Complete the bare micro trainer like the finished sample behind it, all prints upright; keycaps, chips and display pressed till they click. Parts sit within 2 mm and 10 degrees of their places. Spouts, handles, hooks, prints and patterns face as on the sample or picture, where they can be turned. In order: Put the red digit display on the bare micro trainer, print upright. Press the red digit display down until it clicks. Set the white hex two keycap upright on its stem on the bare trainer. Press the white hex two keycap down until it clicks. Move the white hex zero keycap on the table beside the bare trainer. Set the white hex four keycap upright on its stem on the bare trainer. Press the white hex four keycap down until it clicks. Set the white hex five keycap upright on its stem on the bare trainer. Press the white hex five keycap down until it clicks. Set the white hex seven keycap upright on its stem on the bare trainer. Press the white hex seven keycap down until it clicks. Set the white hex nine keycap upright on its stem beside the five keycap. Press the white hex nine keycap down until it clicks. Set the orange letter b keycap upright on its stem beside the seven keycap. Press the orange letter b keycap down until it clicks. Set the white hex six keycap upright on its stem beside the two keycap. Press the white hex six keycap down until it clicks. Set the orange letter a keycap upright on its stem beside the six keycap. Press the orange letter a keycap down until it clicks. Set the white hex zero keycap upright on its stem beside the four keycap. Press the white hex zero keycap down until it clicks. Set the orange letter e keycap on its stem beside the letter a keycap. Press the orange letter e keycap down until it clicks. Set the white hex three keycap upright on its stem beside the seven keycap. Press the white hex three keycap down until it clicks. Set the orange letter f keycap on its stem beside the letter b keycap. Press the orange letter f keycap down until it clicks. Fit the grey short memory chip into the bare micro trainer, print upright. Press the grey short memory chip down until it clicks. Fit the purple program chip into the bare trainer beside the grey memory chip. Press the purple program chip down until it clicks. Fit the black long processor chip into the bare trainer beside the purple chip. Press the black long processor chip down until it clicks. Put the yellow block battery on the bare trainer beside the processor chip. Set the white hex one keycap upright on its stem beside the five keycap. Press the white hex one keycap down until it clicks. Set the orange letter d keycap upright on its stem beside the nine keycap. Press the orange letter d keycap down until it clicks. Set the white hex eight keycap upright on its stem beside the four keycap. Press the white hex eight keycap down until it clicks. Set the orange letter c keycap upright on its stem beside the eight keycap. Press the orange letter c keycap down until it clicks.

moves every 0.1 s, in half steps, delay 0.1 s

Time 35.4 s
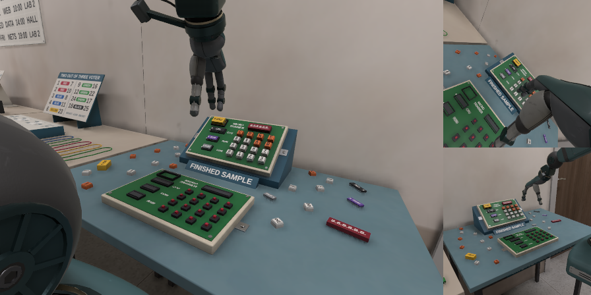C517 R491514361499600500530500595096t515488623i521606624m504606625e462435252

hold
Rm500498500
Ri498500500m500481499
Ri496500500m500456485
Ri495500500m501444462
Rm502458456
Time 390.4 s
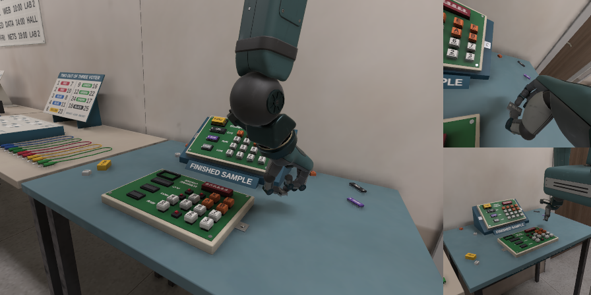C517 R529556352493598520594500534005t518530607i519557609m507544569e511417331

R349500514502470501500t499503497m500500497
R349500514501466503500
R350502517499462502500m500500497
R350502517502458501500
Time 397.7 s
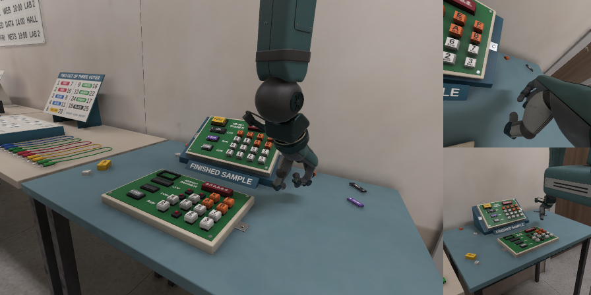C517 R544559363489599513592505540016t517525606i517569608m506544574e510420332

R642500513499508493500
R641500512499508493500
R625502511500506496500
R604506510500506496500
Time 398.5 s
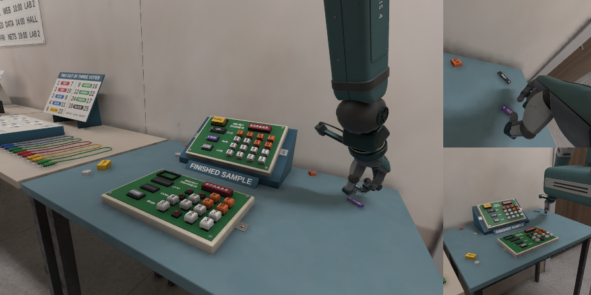C517 R584563367495599513595501532016t517525606i517569608m506544574e519437324

R500500500
hold
hold
R500506500
R499514502
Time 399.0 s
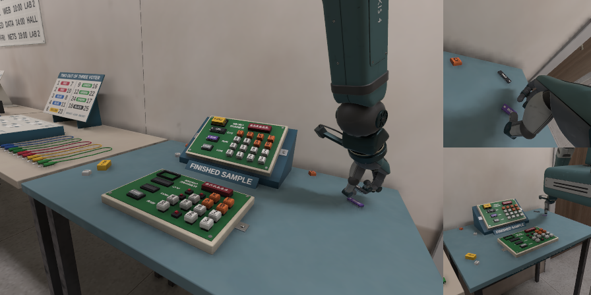C517 R584564367495599513595500532016t517525606i517569608m506544574e519438324

R500524504502502501500
R499530506
R500526504
R499518502
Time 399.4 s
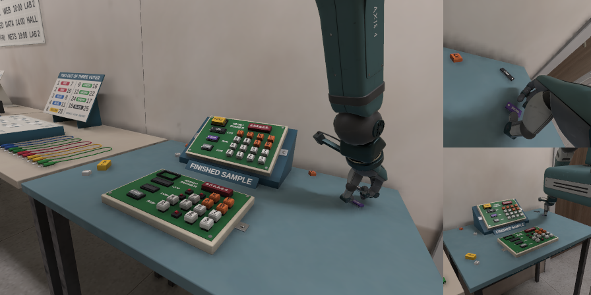C517 R584569368495599514595501531016t517525606i517569608m506544574e519443324

R499510502
hold
hold
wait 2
R501498498498498499500t500503500i500495500
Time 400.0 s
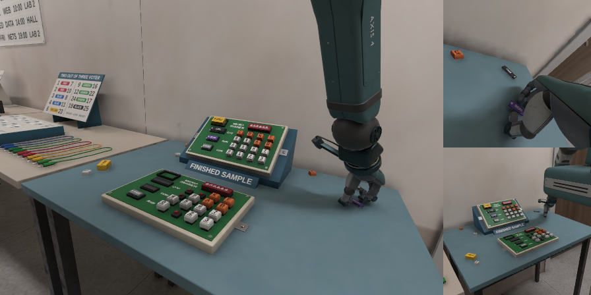C517 R584571368495599514595500531016t517525606i517569608m506544574e518446324

hold
Ri501495500
Rt501503500i501495500
Ri501495500
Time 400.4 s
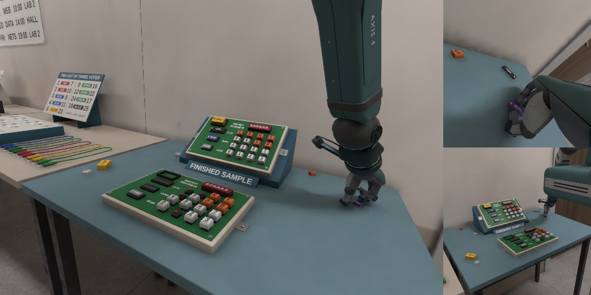C517 R584570368495599513595500532011t517528606i518564608m506543574e518445324

Rt500503500i500495500
Rt500503500i500495500
Rt500503500i500495500
Rt500500499i500499500
Rt500501498i500498498
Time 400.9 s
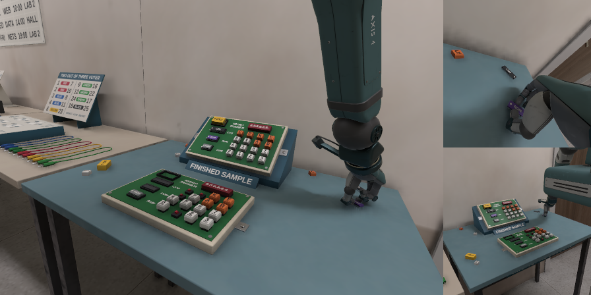C517 R584570368495599513595500532005t518531607i518558609m506543574e518445324

R500500500t500504498i501496497m500500497
R496484500t501505498i501495497
R487466500500498500500m500500497
R465446499500496500500t500505497i501493497m500500497
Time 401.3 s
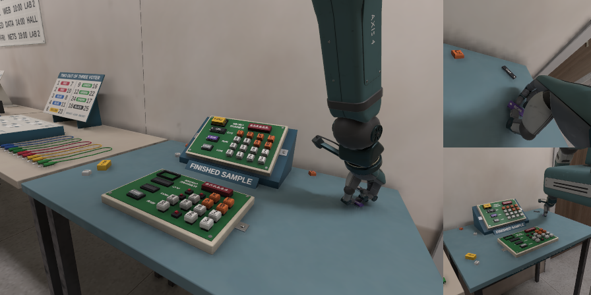C517 R584570368495599513595500532005t518532606i518559608m506544572e518444324

R438438499500494500500m500500497
R402452500502492501500m500500497
R372476499502490501500
R354494499502488501500m500500497
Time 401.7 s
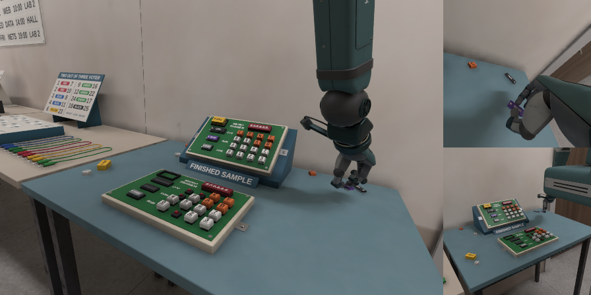C517 R573559368495599514593499536004t518532607i518559609m506544568e516428326

R350500499501486503500
R349502501501484503500
R349500501501482503500m500501497
R349502501501480503500
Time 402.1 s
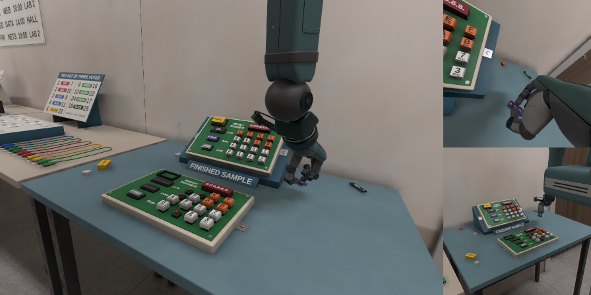C517 R543558367494599514590499544004t518532607i518559609m506544565e510420333

R351500502501480503500
R351502502503476504500
R351502502503474504500
R349502501501472503500
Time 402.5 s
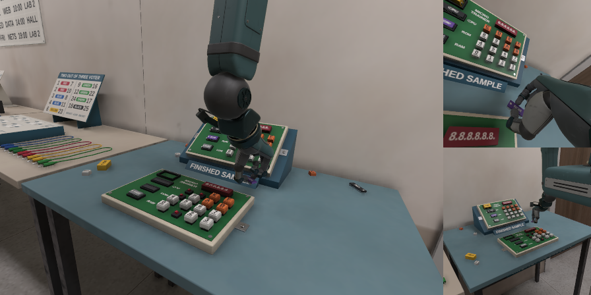C517 R514558366491599514582500557005t518532607i518559609m506545563e500418343

R349500501501468503500
R348500503501464503500
R351502502503464504500
R366502502503466504500
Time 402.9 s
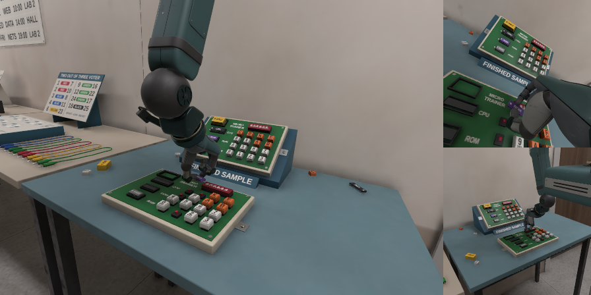C517 R484558365487598512568500574005t518532607i518559609m506545563e485421355

R386504501501468503500
R423514503501478503500
R457524502501488503500
R481520502
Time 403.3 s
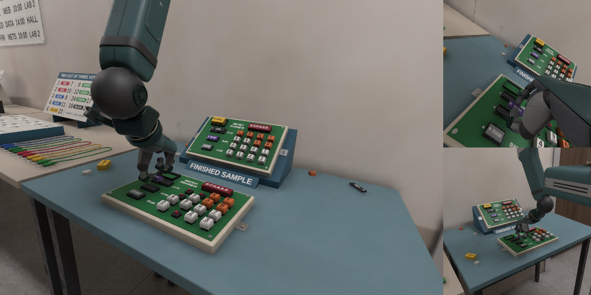C517 R461559365483598510551500586005t518532607i518559609m506545563e468425363

hold
hold
R500500500
hold
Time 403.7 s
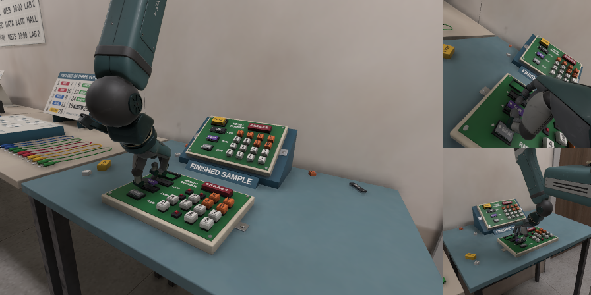C517 R459561365482598510549500587005t518532607i518559609m506545563e465428364

hold
hold
R500506500499496497500
R501512498497494496500
R499512497
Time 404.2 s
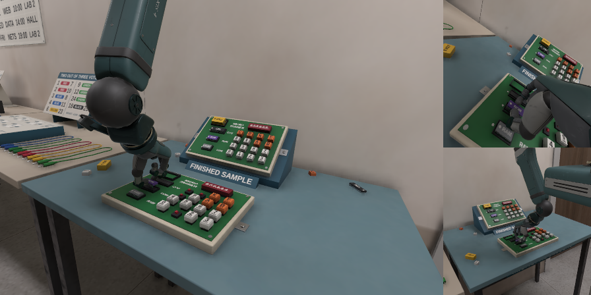C517 R459562366483598510549500587005t518532607i518559609m506545563e465428364

R500510500
R500508500
R502506501
hold
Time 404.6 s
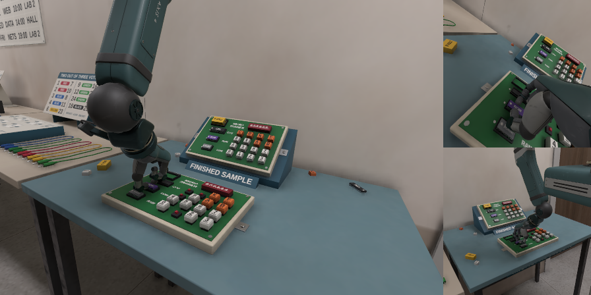C517 R459564365484598508547500588005t518532607i518559609m506545563e465430364

R503502504
hold
hold
R502502501t499503498i501494497
R500500500t500501499i501498499
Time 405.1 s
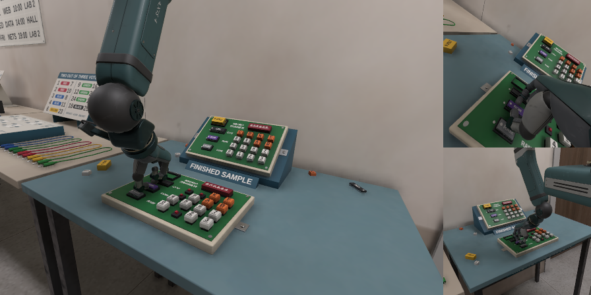C517 R459564365484598508547500588005t518532607i518559609m506545563e466430364

R498494499t500499500i500501500
R500488500t500496501i500503500
R500478500t500494502i499506500
R498474499t500495500i499508500m500499505
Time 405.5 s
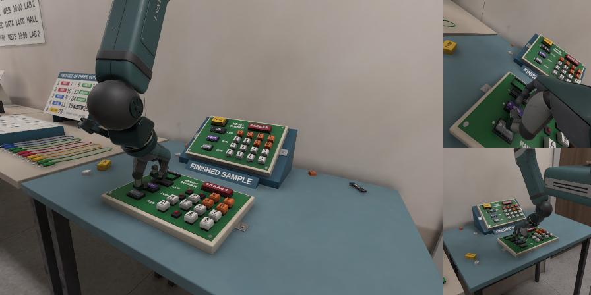C517 R459563365484598508547500588008t518530607i518561609m506545563e465429364

R494484488492498503500t499498499i499505499m500498507
R491496482482498505500m500498508
R487504476478498505500m500500506
R488506479480498504500m500501504
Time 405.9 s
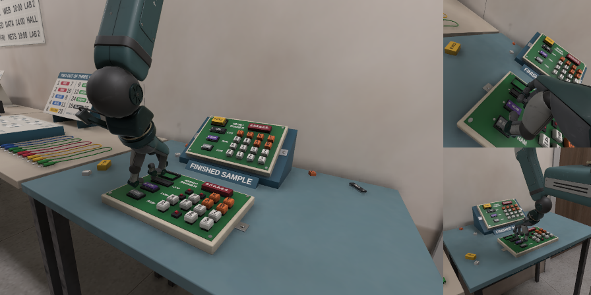C517 R458560363482598501546508588013t517527607i517567608m506542571e465424364

R493510486488498503500m500501503
R498512495
R500520500
R500524500
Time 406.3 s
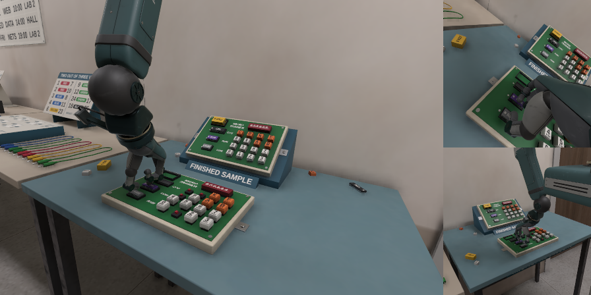C517 R457562360480598493545515588014t517527607i517567608m506543574e464423364

R498526499
R499528497
R498526495i499503505
Rt500501500i499504506
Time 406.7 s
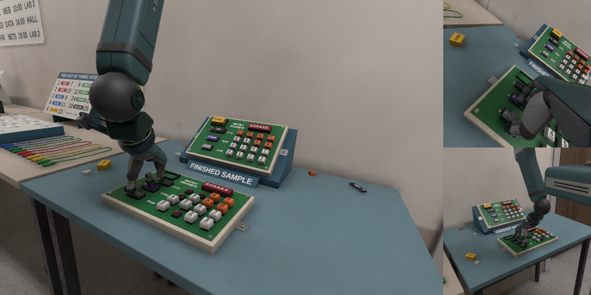C517 R457564361481598495545513588012t518527606i518564603m506543574e464426364

R496524494i499505507
Ri498505508
Rt499500501i497507509
Ri497508510
R495522493t499498501i497512510
R495506493t499497501i496513510
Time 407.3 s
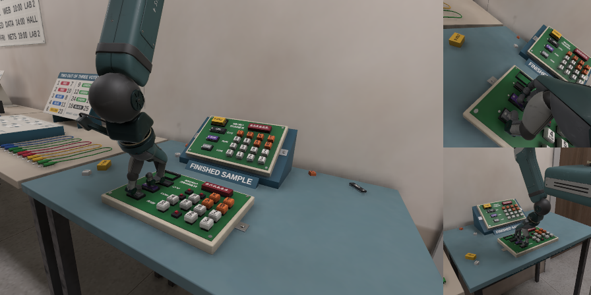C517 R457564361481598496545512588011t518528606i518563603m506543574e464426364

R495490493i496515511
R495482496t500499500i496514508
R502476501497502501500i497512505
R521476503499508502500i498507501
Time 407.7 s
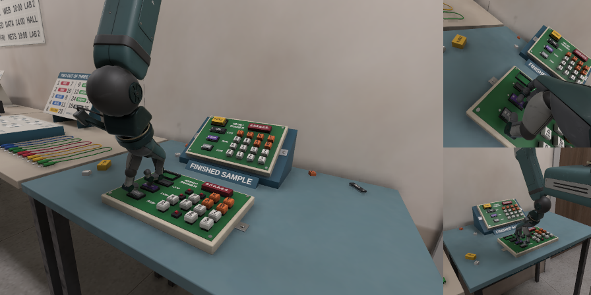C517 R456561360481598494545514588018t517525607i516571613m506543574e464423363

R545476508501518503500i501496496
R580484514504530502500i502492494
R610494520505540503500i502492495
R632500521508544502500
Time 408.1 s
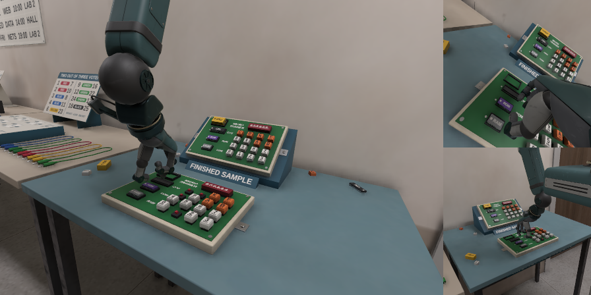C517 R462557361479598496552514584020t517525607i516575612m506543574e471417360

R640500523509544500500
R643500522509540500500
R645500521509538500500
R645500521509536500500
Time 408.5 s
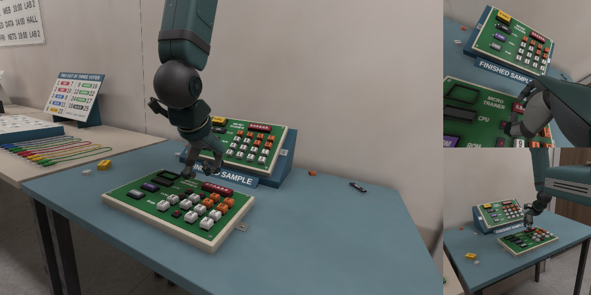C517 R491557367479597509577511563016t517525607i517569608m506543574e489416351

R645500521510534498500
R645500521510530498500
R645500521508528497500
R643500520508526497500
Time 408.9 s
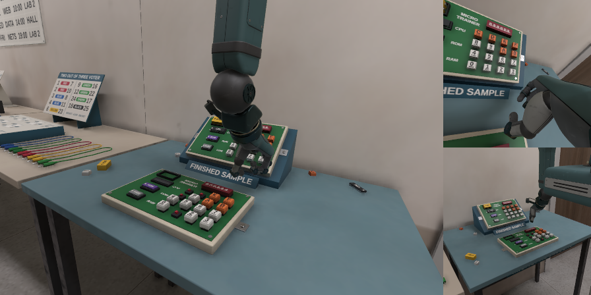C517 R517557372482596519589508545016t517525607i517569608m506543574e501417342

R641500521510524498500
R641500521510524498500
R641500521510522498500
R643500522509520495500
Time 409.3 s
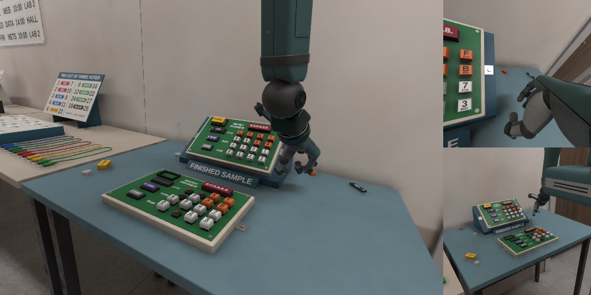C517 R549557378487595529596505527016t517525607i517569608m506543574e509422335

R643500522509518495500
R640502523511518496500
R635502523511516496500
R619512519508514497500
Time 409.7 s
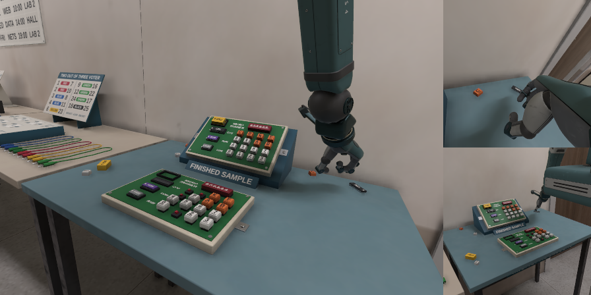C517 R578557384493593536599502514016t517525607i517569608m506543574e514434330

R597524515505510498500
R558534508504506497500
R527536504
R506524501
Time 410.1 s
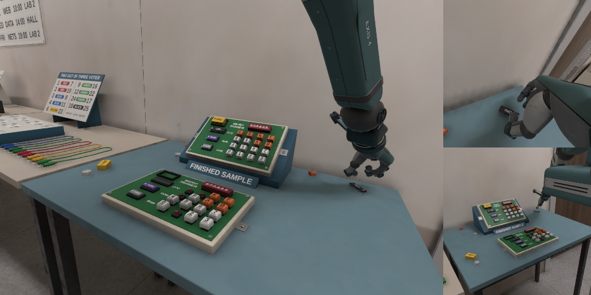C517 R598561387497592540600501506016t517525607i517569608m506543574e516454326

hold
hold
R500502500
hold
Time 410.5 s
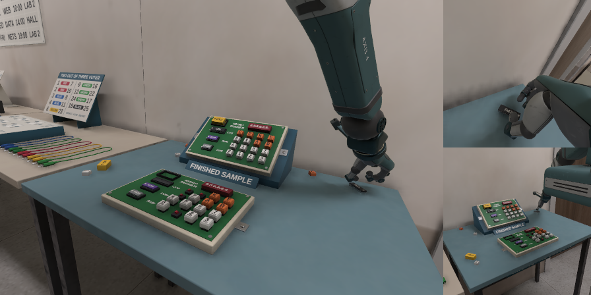C517 R599563387498591541600500506016t517525607i517569608m506543574e515459326

hold
hold
R499506502
R500514504
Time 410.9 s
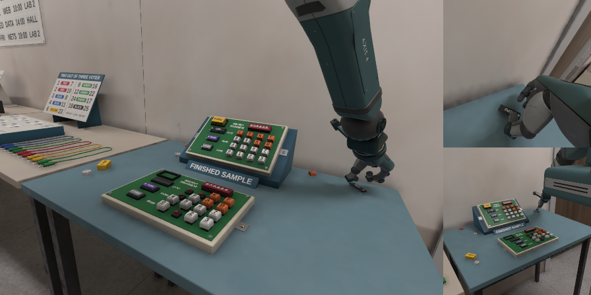C517 R599564387498591541600500506016t517525607i517569608m506543574e515460325

R501524512
R502530514500498500500
R498528513
R498518508
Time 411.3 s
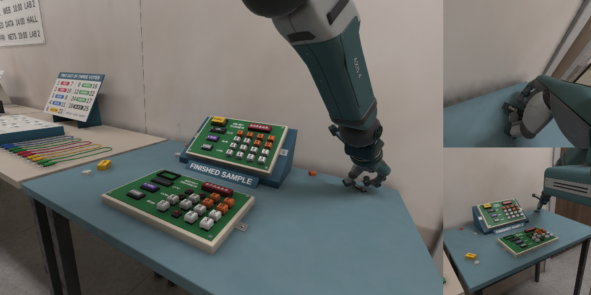C517 R599568389497591540600500507016t517525607i517569608m506543574e512470324

hold
R500504500
hold
hold
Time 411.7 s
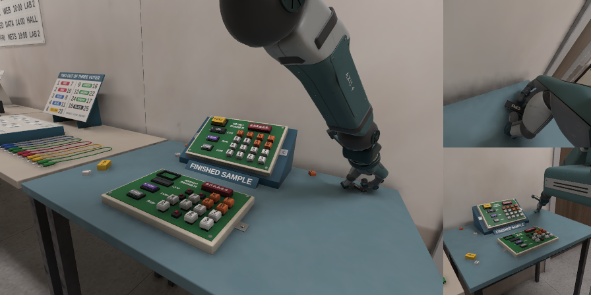C517 R599570390497591540600500507016t517525607i517569608m506543574e508479323

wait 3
Rt501503500i501494500
hold
Ri500494500
Rt500503500i500494500
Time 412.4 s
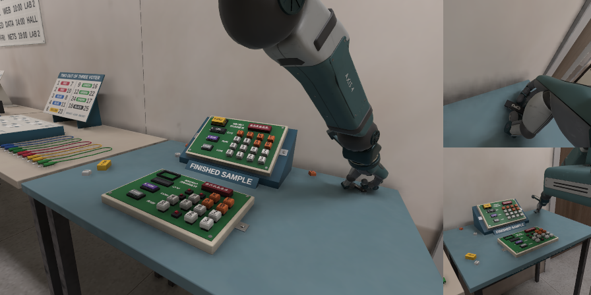C517 R599570390497591541600500507012t517527607i518565608m506543574e508479322

Ri501494500
Rt500503500i501494500
Rt500503500i501494500
Rt500500499i500499499
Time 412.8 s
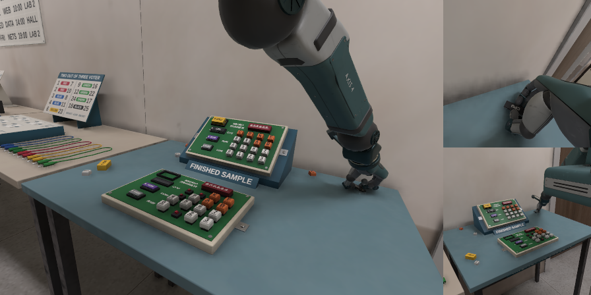C517 R599570390497591541600500507006t518530607i519558609m506543574e508479322

Rm500500499
hold
hold
Rm500500499
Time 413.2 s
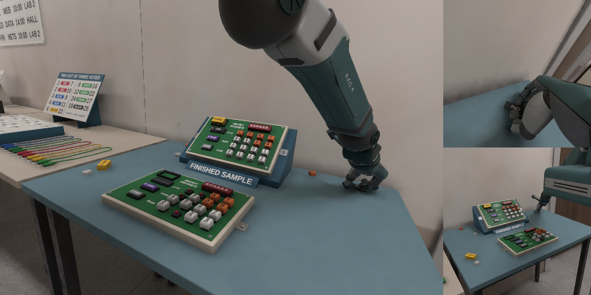C517 R599570390497591541600500507006t517530606i519558608m506544574e508479322

Ri500499500
hold
hold
hold
hold
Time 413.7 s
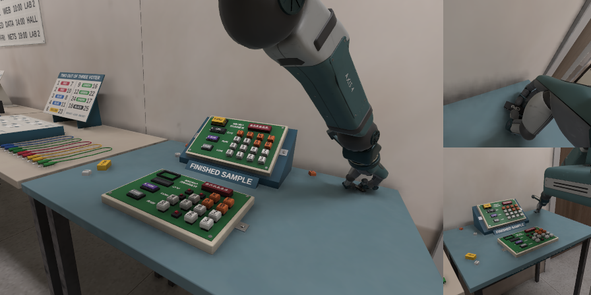C517 R599570390497591541600500507006t517530606i518558608m506544573e508479322

R495500497
R487502494
R474500490
R465500485500498500500
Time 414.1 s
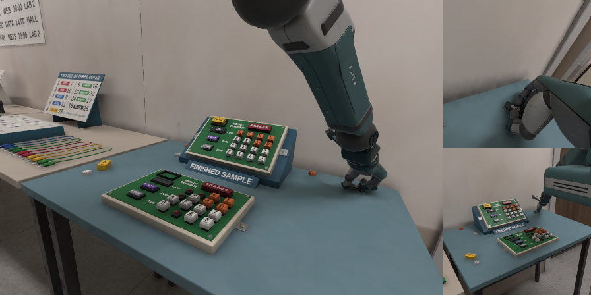C517 R597571389497591541600500507006t518530606i518558608m506544573e510473324

R468500484
R478500490500500500500
R489500495506506501500i500499499
R494500499514512502500
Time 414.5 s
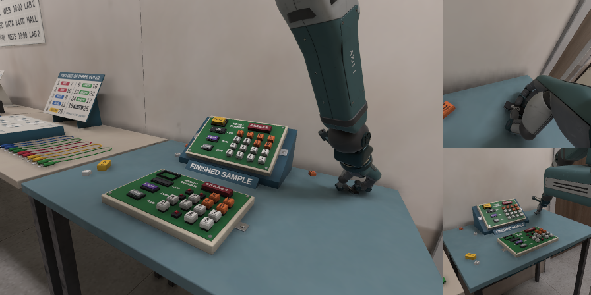C517 R592570387498591541600499507006t518530606i518558608m506544573e514461327

R496502498526522501500
R498502499536528499500
R499502497532524498500
R500502500523516498500
